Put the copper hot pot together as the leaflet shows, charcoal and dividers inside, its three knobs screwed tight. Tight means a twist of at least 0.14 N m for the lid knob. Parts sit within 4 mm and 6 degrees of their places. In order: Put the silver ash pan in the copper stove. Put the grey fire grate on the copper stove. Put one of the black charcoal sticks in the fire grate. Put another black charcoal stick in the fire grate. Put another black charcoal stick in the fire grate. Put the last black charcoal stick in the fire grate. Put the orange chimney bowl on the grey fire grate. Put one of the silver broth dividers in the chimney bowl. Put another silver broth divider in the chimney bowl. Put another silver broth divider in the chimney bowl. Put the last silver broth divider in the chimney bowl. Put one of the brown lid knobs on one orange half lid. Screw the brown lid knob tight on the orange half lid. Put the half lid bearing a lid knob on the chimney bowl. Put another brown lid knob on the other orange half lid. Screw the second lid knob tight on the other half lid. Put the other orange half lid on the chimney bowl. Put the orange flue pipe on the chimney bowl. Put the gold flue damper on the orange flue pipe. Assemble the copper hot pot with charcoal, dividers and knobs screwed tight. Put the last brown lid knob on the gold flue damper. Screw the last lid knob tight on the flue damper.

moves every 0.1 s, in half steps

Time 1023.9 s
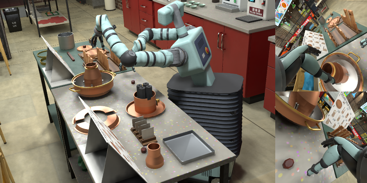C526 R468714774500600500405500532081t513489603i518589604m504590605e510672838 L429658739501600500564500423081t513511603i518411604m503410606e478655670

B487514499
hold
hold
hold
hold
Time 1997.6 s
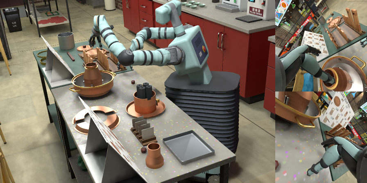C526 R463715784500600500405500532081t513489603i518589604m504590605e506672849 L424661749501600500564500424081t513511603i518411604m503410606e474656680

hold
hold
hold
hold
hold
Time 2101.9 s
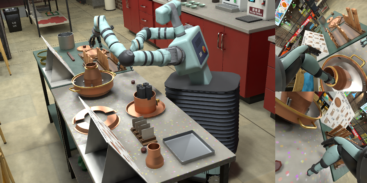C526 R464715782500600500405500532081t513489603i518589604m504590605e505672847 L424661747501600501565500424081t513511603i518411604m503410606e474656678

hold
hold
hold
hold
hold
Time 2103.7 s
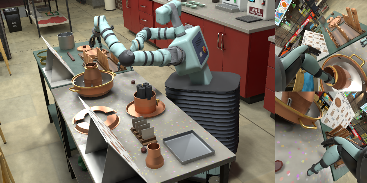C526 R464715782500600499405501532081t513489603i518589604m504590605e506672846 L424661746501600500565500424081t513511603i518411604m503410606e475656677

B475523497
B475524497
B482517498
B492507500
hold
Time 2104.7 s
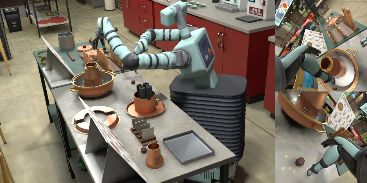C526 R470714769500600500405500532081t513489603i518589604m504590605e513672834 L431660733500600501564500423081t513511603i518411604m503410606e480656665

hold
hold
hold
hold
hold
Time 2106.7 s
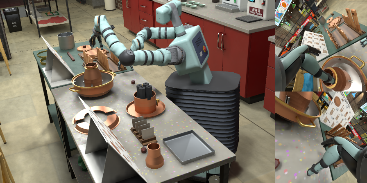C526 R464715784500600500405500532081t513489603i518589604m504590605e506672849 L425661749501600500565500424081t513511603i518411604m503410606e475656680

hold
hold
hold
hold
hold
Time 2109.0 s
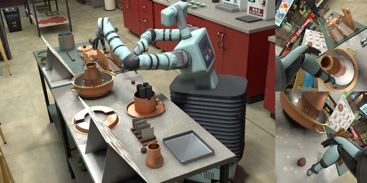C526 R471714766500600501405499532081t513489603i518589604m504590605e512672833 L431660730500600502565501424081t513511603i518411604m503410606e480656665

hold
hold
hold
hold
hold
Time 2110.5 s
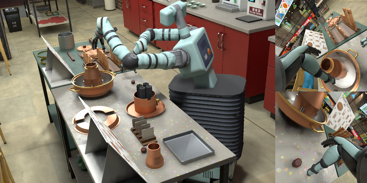C526 R468714772500600501405500532081t513489603i518589604m504590605e510673838 L429660736500600501565501424081t513511603i518411604m503410606e478656670

B525476499
B518484499
hold
hold
hold
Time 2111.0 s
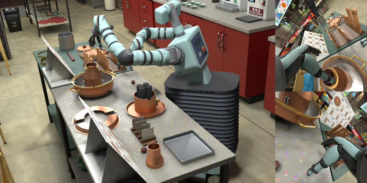C526 R463715784500600499405500532081t513489603i518589604m504590605e506672847 L424661749501600500564500423081t513511603i518411604m503410606e474656678

hold
hold
hold
hold
hold
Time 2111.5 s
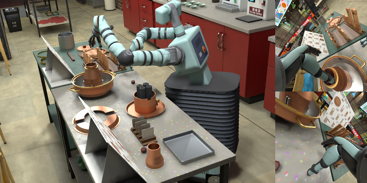C526 R463715783500600500405500532081t513489603i518589604m504590605e506672848 L424661748501600500564500423081t513511603i518411604m503410606e473656679

R504496499 L504496499
hold
hold
hold
R503496501
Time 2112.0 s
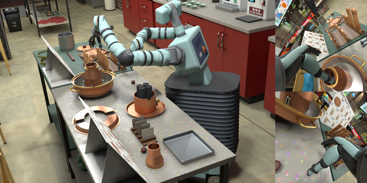C526 R464715783500600500405500532081t513489603i518589604m504590605e506672848 L424661748501600500564500423081t513511603i518411604m503410606e473656679

hold
hold
hold
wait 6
B494505500
B484514501
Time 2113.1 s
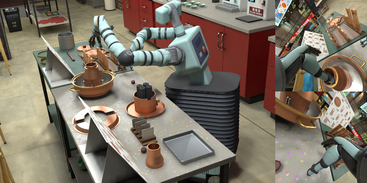C526 R464715783500600499405501532081t513489603i518589604m504590605e507672846 L424661747501600500564500423081t513511603i518411604m503410606e474656678

B476521501
B474522501
B480516501
hold
hold
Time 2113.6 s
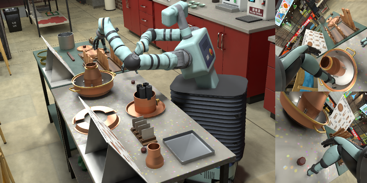C526 R471714768500600501405499532081t513489603i518589604m504590605e513673834 L432660732500600501565501424081t513511603i518411604m503410606e480656666

hold
hold
hold
hold
hold
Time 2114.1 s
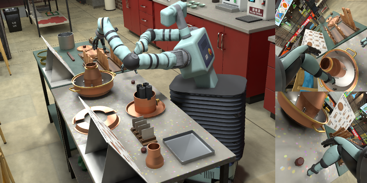C526 R470714769500600500405500532081t513489603i518589604m504590605e512672834 L431660733500600501565500424081t513511603i518411604m503410606e481656665

hold
hold
hold
hold
hold
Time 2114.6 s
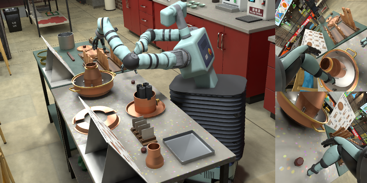C526 R470715770500600500405500532081t513489603i518589604m504590605e512672834 L431661734501600501565500424081t513511603i518411604m503410606e480656665

hold
B502498500
B510491499
B520482499
B525477499
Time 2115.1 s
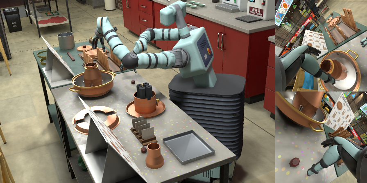C526 R469714772500600501405500532081t513489603i518589604m504590605e510673840 L429660737500600501565501424081t513511603i518411604m503410606e477656672

B523479498
B513488499
hold
hold
hold
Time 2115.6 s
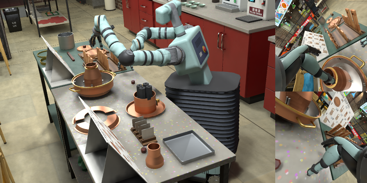C526 R464714783500600500405500532081t513489603i518589604m504590605e507672848 L425660748500600500564500423081t513511603i518411604m503410606e474656679

hold
hold
hold
hold
hold
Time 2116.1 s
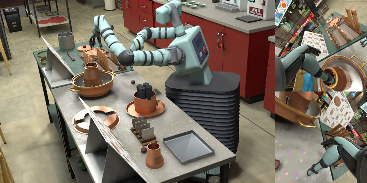C526 R464715783500600500405500532081t513489603i518589604m504590605e507672848 L424661748501600500564500423081t513511603i518411604m503410606e474656679

hold
hold
hold
hold
hold
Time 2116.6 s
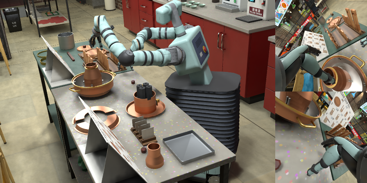C526 R464715783500600500405500532081t513489603i518589604m504590605e507672848 L424661748501600500564500423081t513511603i518411604m503410606e474656679

hold
hold
hold
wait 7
B499501500
B492509500
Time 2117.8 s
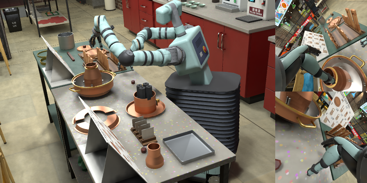C526 R464715783500600500405500532081t513489603i518589604m504590605e507672848 L424661748501600500564500423081t513511603i518411604m503410606e474656679

B482519501
B476524501
B479521501
B488512501
hold
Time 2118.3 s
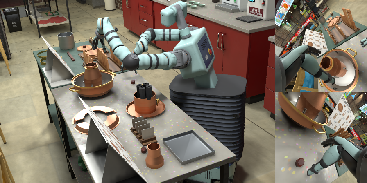C526 R470714768500600501405499532081t513489603i518589604m504590605e512672835 L431660732500600502565501424081t513511603i518411604m503410606e479656666

hold
hold
hold
hold
hold
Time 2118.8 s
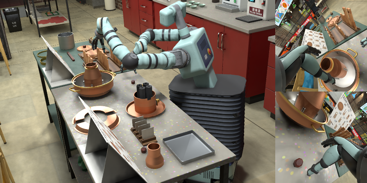C526 R469714769500600500405500532081t513489603i518589604m504590605e511672834 L430660734500600501565500424081t513511603i518411604m503410606e480656666

hold
hold
hold
hold
hold
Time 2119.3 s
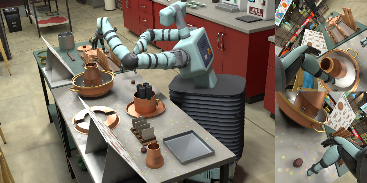C526 R469715770500600500405500532081t513489603i518589604m504590605e512672835 L430661734501600501565500424081t513511603i518411604m503410606e479656666

hold
B501499500
B506493499
B515484499
B522478498
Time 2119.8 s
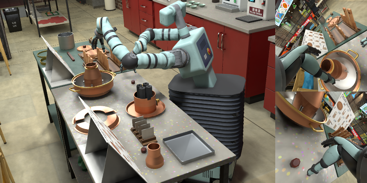C526 R468714773500600501405500532081t513489603i518589604m504590605e510673840 L429660738500600501565501424081t513511603i518411604m503410606e477656671

B521478498
B513486499
hold
hold
hold
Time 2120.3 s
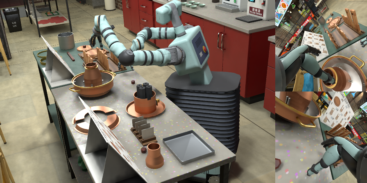C526 R465715784500600500405500533081t513489603i518589604m504590605e507672847 L425660749500600500564500423081t513511603i518411604m503410606e475656678

hold
hold
hold
hold
hold
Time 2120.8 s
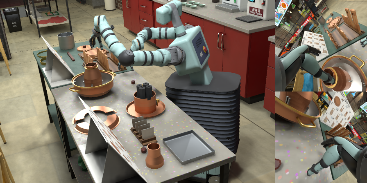C526 R464715783500600500405500533081t513489603i518589604m504590605e507672848 L425661748501600500564500423081t513511603i518411604m503410606e474656679

hold
hold
hold
hold
hold
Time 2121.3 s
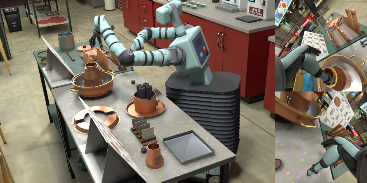C526 R465715783500600500405500533081t513489603i518589604m504590605e507672848 L425661748501600500564500423081t513511603i518411604m503410606e474656679

hold
hold
hold
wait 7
B498502500
B490511501
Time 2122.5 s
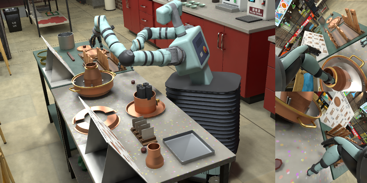C526 R465715783500600500405500533081t513489603i518589604m504590605e507672847 L425661748501600500564500423081t513511603i518411604m503410606e474656678

B480521502
B476525502
B480521501
B489511501
hold
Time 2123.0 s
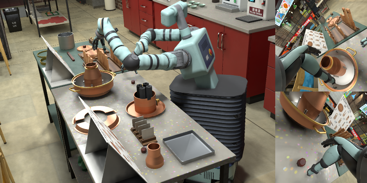C526 R470714767500600501405499532081t513489603i518589604m504590605e512672834 L431660731500600502565501424081t513511603i518411604m503410606e480656665

hold
hold
hold
hold
hold
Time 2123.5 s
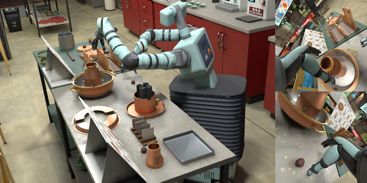C526 R470714768500600500405500532081t513489603i518589604m504590605e512672833 L430660733500600501565500424081t513511603i518411604m503410606e480656664

hold
hold
hold
hold
hold
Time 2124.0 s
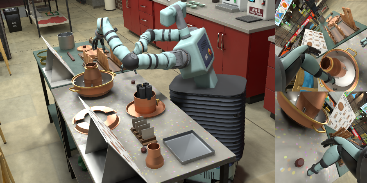C526 R470715769500600500405500532081t513489603i518589604m504590605e512672834 L430661733501600501565500424081t513511603i518411604m503410606e480656665

hold
B501499500
B507493500
B517483499
B524475498
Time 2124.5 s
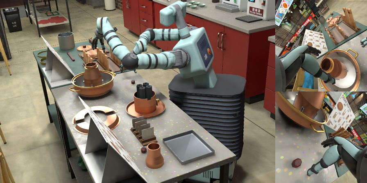C526 R468714772500600501405500532081t513489603i518589604m504590605e510673839 L429660736500600501565501424081t513511603i518411604m503410606e478656670

B524475498
B518482498
hold
hold
hold
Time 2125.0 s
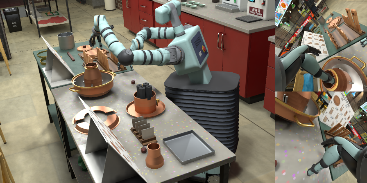C526 R464714784500600500405500533081t513489603i518589604m504590605e506672849 L424660749500600500564500423081t513511603i518411604m503410606e474656680

hold
hold
hold
hold
hold
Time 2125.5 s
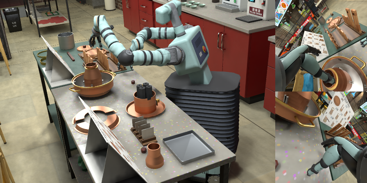C526 R464715785500600500406500533081t513489603i518589604m504590605e507672849 L424661750501600500564500423081t513511603i518411604m503410606e473656680

hold
hold
hold
hold
hold
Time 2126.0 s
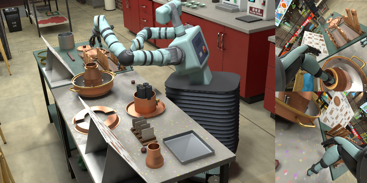C526 R464715784500600500405500533081t513489603i518589604m504590605e507672849 L424661749501600500564500423081t513511603i518411604m503410606e473656680

hold
hold
hold
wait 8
B496504500
B488513500
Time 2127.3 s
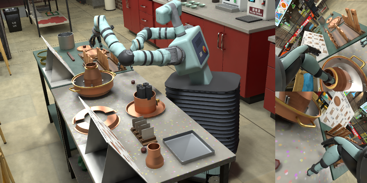C526 R464715784500600500405500533081t513489603i518589604m504590605e507672848 L424661749501600500564500423081t513511603i518411604m503410606e474656679

B479521499
B475525499
B479521500
B489511500
hold
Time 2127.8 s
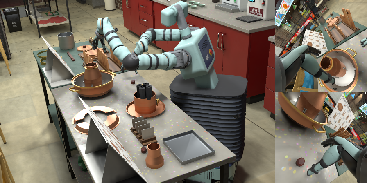C526 R470714769500600501406500533081t513489603i518589604m504590605e513672835 L431660733500600501564501423081t513511603i518411604m503410606e479656666

hold
hold
hold
hold
hold
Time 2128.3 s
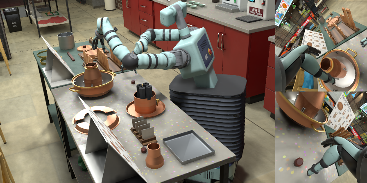C526 R470714770500600500406500533081t513489603i518589604m504590605e512672834 L430660734500600501564500423081t513511603i518411604m503410606e479656666

hold
hold
hold
hold
hold
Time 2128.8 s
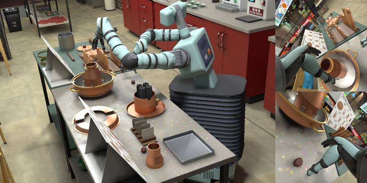C526 R470715770500600500406500533081t513489603i518589604m504590605e512672835 L430661735501600501564500423081t513511603i518411604m503410606e479656666

hold
B502498500
B509490501
B519481502
B524475502
